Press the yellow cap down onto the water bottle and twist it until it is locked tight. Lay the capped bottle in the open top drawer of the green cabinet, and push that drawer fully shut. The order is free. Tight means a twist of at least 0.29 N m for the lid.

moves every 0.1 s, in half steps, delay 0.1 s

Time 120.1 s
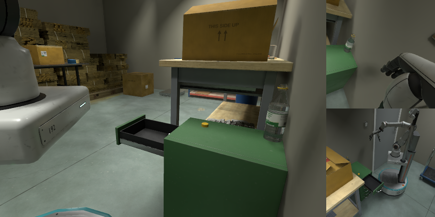C517 R512476320500600499600500509136t521485675i530648677m506649678r482650673l460647646e382399343

hold
R507504504498496499500t500506501i500494501m500494500r500494500l500496502
R519514512496492498500t500511501i500489501m500488500r500488500l500492504
R537526524493486496500t500511501i500488500m500488500r500488500
R551538537490478493500t500512500i500489500m500488500r500488500
R560546551488474489500t500512500i500488500m500488500r500488500l501497502
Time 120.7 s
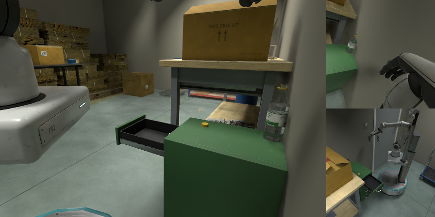C517 R518480324501600495598499517118t521496677i530635678m506637678r482637673l460640650e385397340

R562552559486472488500t500512500i500488500m500488500r500488500l501496502
R559556566484470487500t500504500i500498500m500499500r500494500l501492504
R554558570485470486500t501518500i500492500m500496500r500495500l500488504
R549558576485472486500t500503500i500497500m500496500l500501500
R545558579485472486500t500509500i500494500l500502499
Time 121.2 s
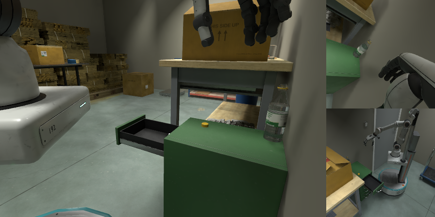C517 R534495340513597482590496544086t522516677i530621678m506625678r482623673l462626655e401392332

R541558579486472484500t499495500i500501500l499500500
R541556579484474483500m500499500l499496501
R532542566488480485500
R521524547495488488500l500500499
R511510530497492492500l500500499
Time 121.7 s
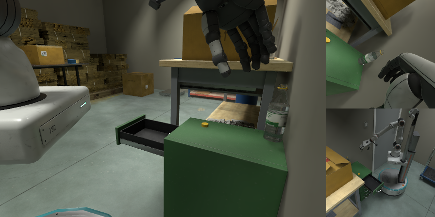C517 R546509358529592473577494563087t521513677i530621678m506622678r482622673l462621657e421390332

R509506527496492494500l500500499
R510508525496494494500l498507498
R510510525496496494500
R509510522496496495500
R510510521496496495500
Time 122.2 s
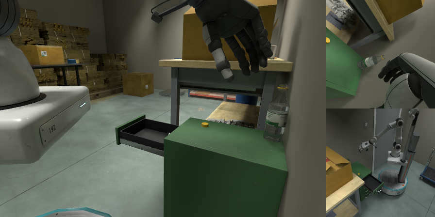C517 R550513364536589471573492568087t521512677i530621678m506621678r482622673l462619657e427391334

R519520537491490491500
R535538558485484486500
R549550572480482481500
R551552576480482478500
R552552574480484477500
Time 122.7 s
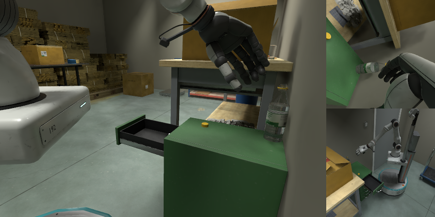C517 R560522377549580465564494577087t521512677i530621678m506621678r482622673l462620657e441394341

R553552572481484475500
R555554568480484474500
R554558566481486472500
R554562561481486470500
R554566557481488470500
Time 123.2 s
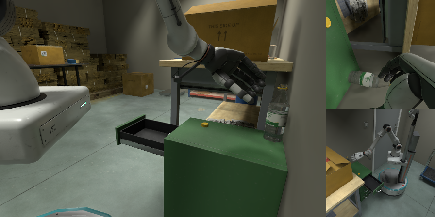C517 R577538397572556458552498585087t521512677i530621678m506621678r482622673l462620657e467412363

R550568552482490473500
R543568544482492473500
R530556533485492477500
R519542521490492484500
R510520512497494489500
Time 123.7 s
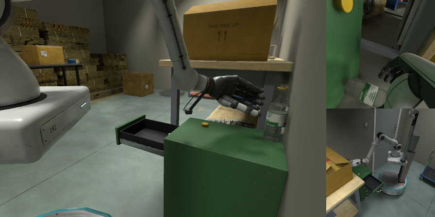C517 R588552407583534455547501588087t521512677i530621678m506621678r482622673l462620657e479432376

R503506504
hold
R499498497500500500500
hold
Rl499507498
R507500495r500496500l499503498
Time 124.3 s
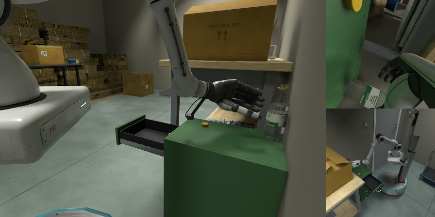C517 R589554408585531456546501589087t521512677i530621678m506621678r482622673l462620657e482437378

R522502489t501509500i500495500m500497500l499500498
R535506480t500502500i500497500r500498500l499504499
R544506475t500507500i500496500r500499500l499500498
R544508475t501517498i500490499m500493499l500499499
R539506477t500499500i500499500m500499500
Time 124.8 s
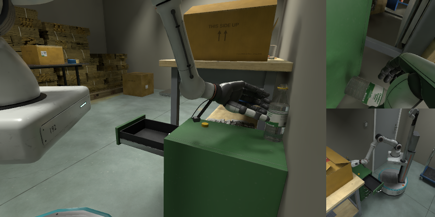C517 R596556404584531456546501589080t521517677i530617678m506619678r482618673l461623656e485440375

R531504482i500503500
R526504484
R516502490
hold
hold
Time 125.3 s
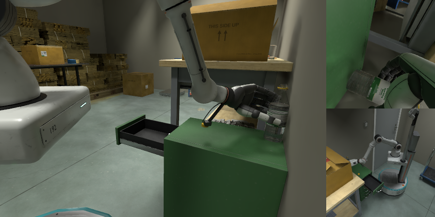C517 R604558400584531456546501589079t521516677i530617678m506617678r482618673l461621655e489444372

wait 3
R497496496
hold
hold
Rt500501500i500499500m500499500
Rt500506500i500494500m500494500r500494500l500494500
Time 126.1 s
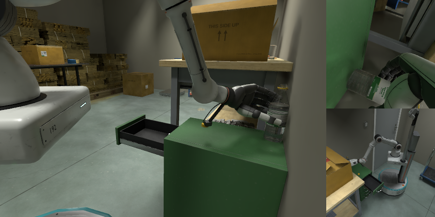C517 R604558400585531456546501589079t521516677i530617678m506617678r482618673l461621655e489443371

R498498499t500512500i500488500m500488500r500488500l500488500
Rt500511500i500488500m500488500r500488500l500488500
Rt500510500i500498500m500488500r500488500l500488500
Rt500505500i500503500m500488500r500488500l500488500
Rt500502499i500497499m500500499r500499500l500498500
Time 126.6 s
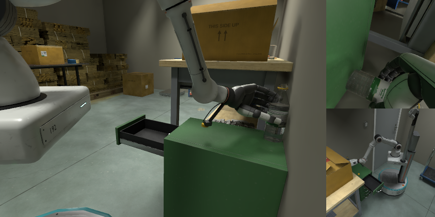C517 R604558400585531456546501589057t521527677i530608678m506604679r482603673l461604655e489443372

Rt501510497i500492499m500500498r500499499l500502500
Rt501518496i500489499m500499498r500501499
Rr500498499
Rt501516498i500490499m500494499l500498500
Ri500489499
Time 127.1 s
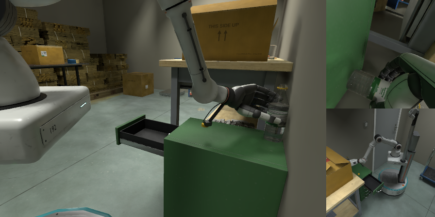C517 R604558400584531456546501589053t521530676i530606678m505604678r482603672l461604655e489443372

Rm500494499
hold
R495490502
R487478504
R476466508
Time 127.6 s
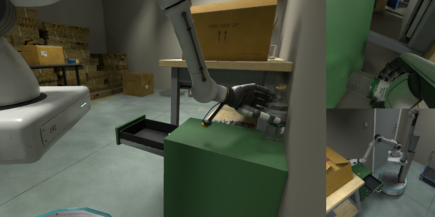C517 R604557400584531456546501589051t522531676i530604678m505602678r482602672l461602655e489443372

R467456508501502498500
R451466504500506500500
R436478499498508499500t498514497i499490498
R427490494498510499500
R426494491500512500500
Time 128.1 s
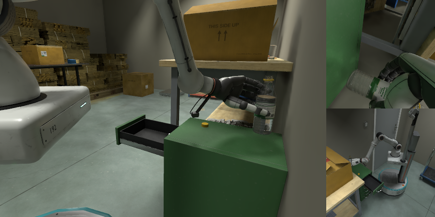C517 R591550401583531454549501587050t522531676i530604678m505602678r482601672l461602655e482434373

R424496490500512500500
R424496490498512499500
R423496492498512499500
R425496493498512499500
R424496490498512499500
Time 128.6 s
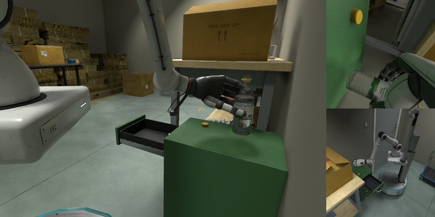C517 R570550399578531446557500582050t522531676i530604678m505602678r482601672l461602655e474428379

R424496490498512499500
R424498490498512499500
R423498492500512500500
R426498491500512500500
R432502492498512499500
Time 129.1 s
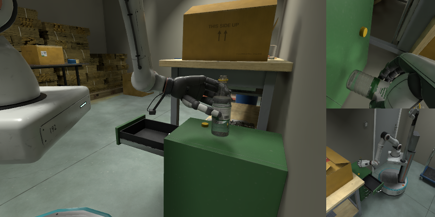C517 R550549396573531439564500577050t522531676i530604678m505602678r482601672l461602655e464425385

R449514494497510501500
R474526498
R490528497
R499522497
R499516497
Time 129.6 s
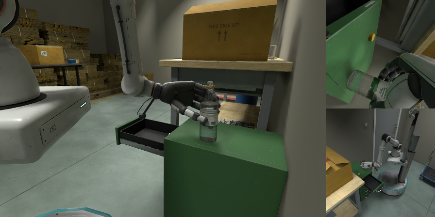C517 R541555395569531435568501573050t522531676i530604678m505602678r482601672l461602655e460428391

R498512499
R498506499
hold
hold
hold
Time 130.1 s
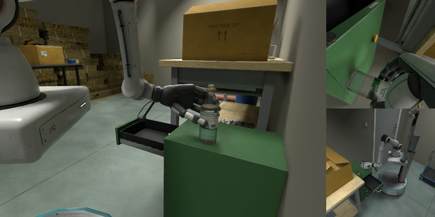C517 R541557395569531435568501573050t520531676i529603678m505602678r482602672l461602655e461431393

R498504499
R498506499
R498506499
hold
hold
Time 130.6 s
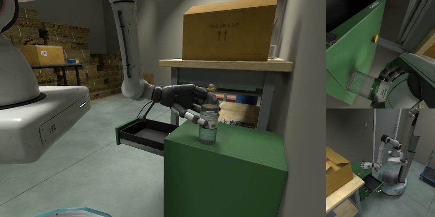C517 R541558395569531435568501573050t518531676i529603678m505602678r482602672l461602655e461431393

Rt504515498i500492499m501496499
R499506497t503511498i500494499m501497499
Rt501504500i500498500m500499500r500499500
Rt500500499i500501500m500501500r500501500l500501500
Rt501500500i500502500m500502500r500502500l500502500
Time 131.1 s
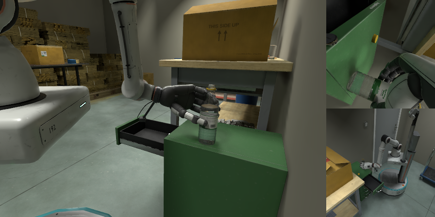C517 R541558395569531435568501573052t517529676i529603678m505602678r482602672l461602655e461432393

Rt501500500i500502500m500503500r500503500l500503500
R499500497t501499500i500502500m500503500r500503500l500503500
Rt502496500i500506500m500506500r500506500l500507500
Rt504489500i501513500m500511500r500511500l500514500
Rt503485500i501516500m500515500r500515500l500518500
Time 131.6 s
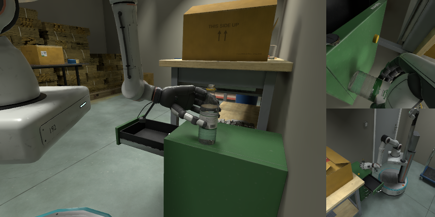C517 R541559395569531435568501573062t518525676i529609678m505608678r482608672l461609655e462432393

Rt502486500i501513500m500514500r500515500l500516499
Ri500506500
hold
Rl501500500
hold
hold
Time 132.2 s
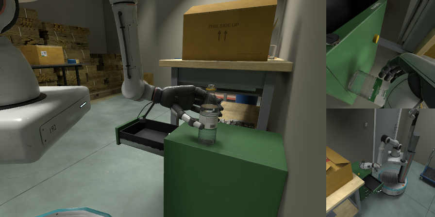C517 R541559395569531435568501573094t521509676i530624678m505624678r482625672l461627655e462432393

hold
R487494509t500505501i500497500m500497500r500497500l500495501
R474488520t500511501i500491500m500492500r500491500l500490501
R460482534t500513500i500488500m500488500r500487500l500487500
R456480543502502501500t500511500i500488500m500488500r500488500l499490499
R465480547511506505500t500509500i500488500m500488500r500488500l499490499
R483484543521512511500t500509500i500495500m500490500r500495500l500495500
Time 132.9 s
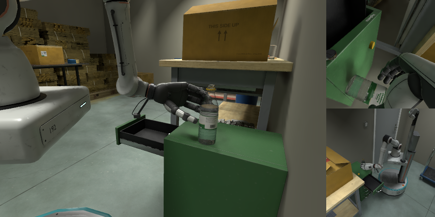C517 R533556402569531435568501573069t521522677i530611678m505612678r482612672l461613655e455430396

R501492534527516514500t500502500i500495500m500495500r500495500l500496500
R512498529529516515500t500503500i500497500m500497500r500497500
R518500522529516515500t501500500i500499500m500499500l500498500
R517498520529514513500t501507499i500497500m500497500
R518498522531514514500t500501500i500499500m501500500
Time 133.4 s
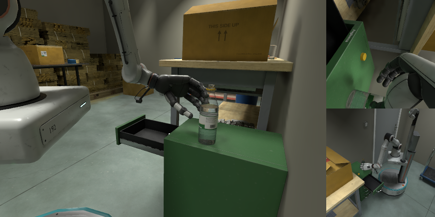C517 R533556411555553436578494562053t521529677i530603678m505602678r482604672l461606655e452424393

R519498521531516514500t500506499i500496499m500498499
R519500521529516513500t500499500i500501500m500501500
R517500520529514513500t500499500
R517500520531514514500
R518500518530516515500
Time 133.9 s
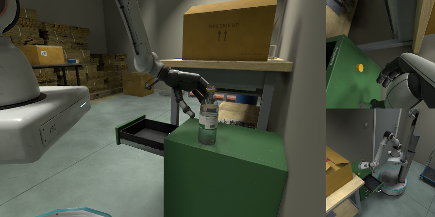C517 R537557418538576447587489547048t522532676i530602678m506602678r482603672l461605655e455420387

R518500518529516515500
R518500518529516513500
R518500518531514514500
R519500516531514514500
R516502517529516513500
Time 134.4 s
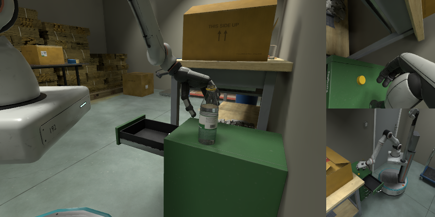C517 R541559424520592466595491530049t521531676i530602678m506602678r482603672l461605655e459418382

R516502517529516513500
R517502515529516513500
R517502515529514513500
R513502514524512510500
R511502510519510507500
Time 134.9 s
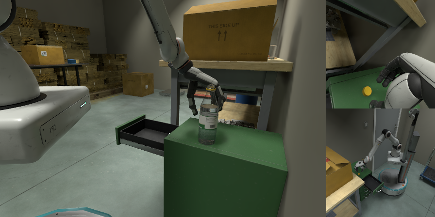C517 R545561431504599491599498514049t522531676i530602678m506602678r482603672l461605655e463418378

R506498505511506505500
hold
hold
hold
R499514497t500501500i500498500m500499500r500498500l500499500
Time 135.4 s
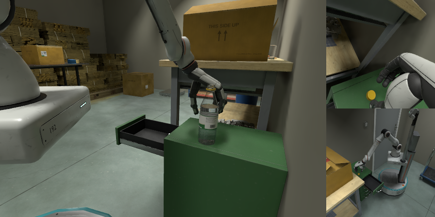C517 R546562433499600499600501509049t522531676i530602678m506602678r482603672l461605655e465419377

R499532497t500503500
R497544496t500501500
R498544499t500504500i500498500m500499500
R498536499501500498500t500499500i500500501
R498528499i500501500
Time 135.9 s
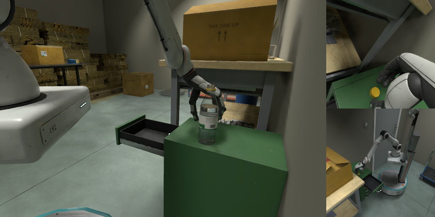C517 R546570432499600499600501509045t522534676i530600678m506601678r482602672l461605655e468424380

R498518499i500501500
R501514498
hold
hold
Rt500502500i500498500m500498500r500498500l500497500
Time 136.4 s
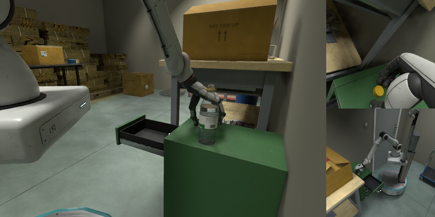C517 R547575433500600500600500509046t522532676i529599678m506600678r482601672l461605655e470427382

R500502496t500507500i500493500m500492500r500492500l500491500
Rt500511500i500489500m500488500r500489500l500488500
R497502496t500511500i500488500m500488500r500489500l500488500
Rt500510500i500493500m500495500r500490500l500495500
Rt500505500i500495500m500495500r500495500l500495500
Rt500502499i500498499m500499499r500495500l500495500
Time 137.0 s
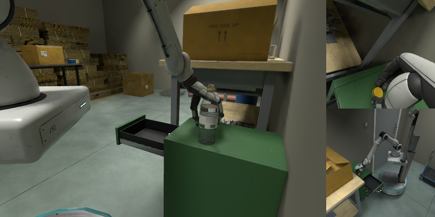C517 R547575433500600500600500509025t521542677i530588678m506588678r482586672l461590655e470427382

Rt500507497i500495498m500498498
Rt501512496i500494497m500497498
Rt501513497i500494498
Ri500493498m501496499
hold
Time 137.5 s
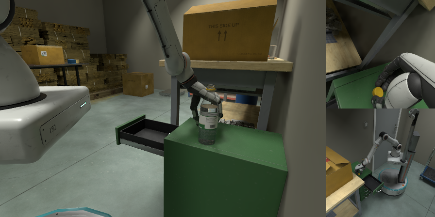C517 R547575433500600500600500509023t522543676i530587677m505587677r482583672l460585655e470427382

R497498496
R498484499
R501464503501500498500t501509498i499494499
R504440518506496496500t501508498m500496499
R508428533513492496500t500507499
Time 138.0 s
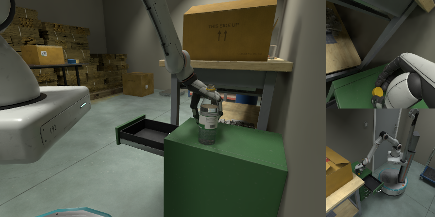C517 R547572433500600500600500509023t522543676i530587678m506588678r482583672l460585655e469425381

R510424550521488495500t500507498
R507424562525484495500t500509498
R497424563526482498500
R486428558524482501500t501511497
R475428550522482505500t501512497i500493498m500496498
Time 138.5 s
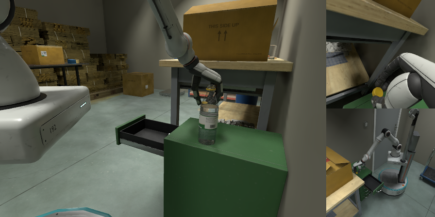C517 R549552448503598518598493521023t522542676i530587678m506587678r482583672l460585655e464417376

R465428543518480509500
R466438532513482509500m500495498
R478462516507490508500
R487482503504496506500
R494490495502498505500
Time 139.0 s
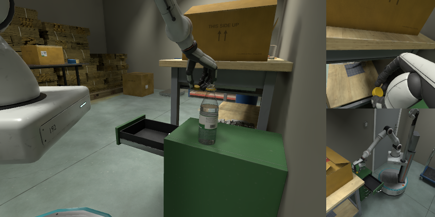C517 R541537459494595531594495534023t522543676i530587678m506587678r482583672l461585655e459410370

R494490495500498504500t501507498i499495498m500497499
R491490495498498504500
R490488497496498503500
R490488497495498504500e494494499
R492488498e491504495
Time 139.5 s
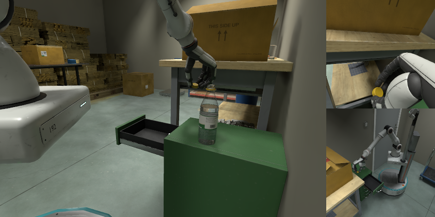C517 R539535458491595531593497536023t522542676i530587678m505587678r482583672l461585655e458408369

R488486492495500504500t500509498
R492468494498498504500
R490482493t500508498
R491488495499498502500
R490490497498498504500
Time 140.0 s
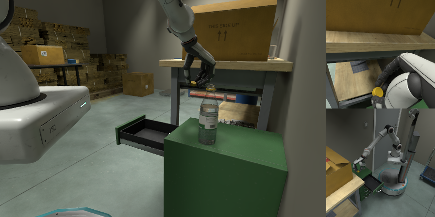C517 R537532458487595530593501538023t522542676i530587678m505587678r482583672l461585655e456407367

R490488493498498504500
R490480479494500504500
R490474463488502505500
R491472455487502504500t501509498
R497472445483504503500t501511498i500494499m501496499
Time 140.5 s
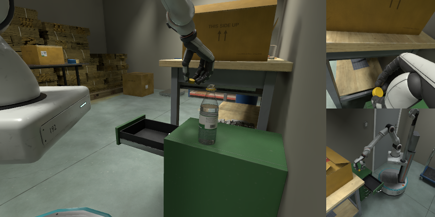C517 R534528454484596525592506538023t522542676i530587678m505587678r482583672l461585655e454405364

R507468429480510499500t501512497i500493498
R518464417479514494500
R525464407479514492500t501512497i499491498m500493498r500498500l500498500
R526464405480514490500
R524468404483514489500
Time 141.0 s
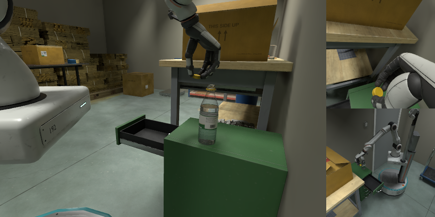C517 R537520434488599511596509528023t522543676i530587678m506587678r482582672l460585655e447399357

R519474409486514488500
R513480403488512487500
R505488406491506491500
R494500410494502495500
R485508420
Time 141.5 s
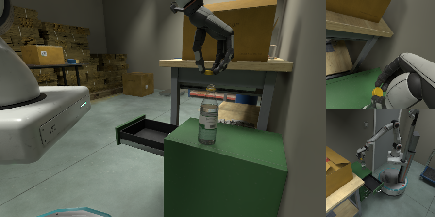C517 R542514409498600501599501516022t522543676i530587679m506586678r482581672l460583655e439394347

R483510440
R488506462
R493502483
Rt500510498i500493498m500495498
Rt499508498i500494498m500496498
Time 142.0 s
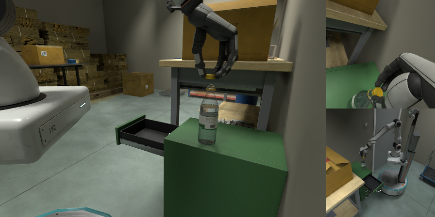C517 R540516395499600500599501516022t522543676i530587679m506586678r482581672l460583655e434392341

hold
R501502498t500509498
R504510500
R506516501
R506518501
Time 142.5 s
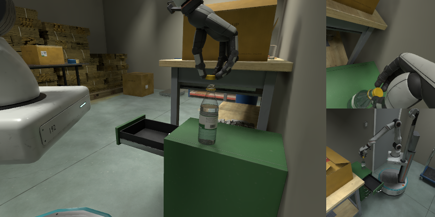C517 R540517395499600499599501516023t521542676i530586678m505586678r482581672l460583655e435393342

R506516501
R502514501
R500512500
R498510499501500498500
R499512497
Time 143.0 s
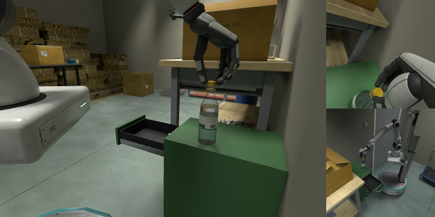C517 R541522396499600499599501516023t521542677i530586678m505586678r482581672l460583655e439394344

R497512496
R497508496t501510498
R497508496t501512497
Rt501514497i499494498m501496499
hold
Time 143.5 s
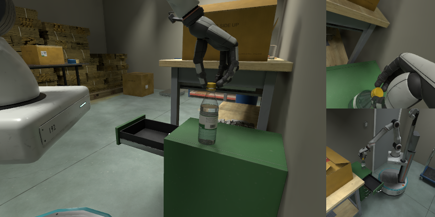C517 R541524396500600500599500516023t521541677i530586678m505586678r482581672l460583655e440394345

Ri499493498
R497508496500504500500t502516496i499492498m500494498
R497510496500516500500t502517495i499491497
R500510496499532502500
R500510496499550502500
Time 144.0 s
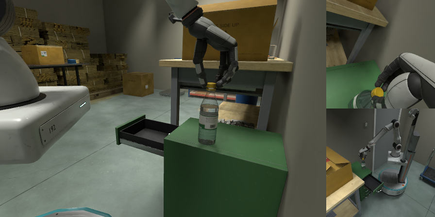C517 R541524396500600500599500511022t522542676i530586678m505586678r482581672l460583655e440394345

R500510496500562500500t500517496
R500510496498570499500
R500510496497570501500
R498510495499570502500
R499510493499570502500
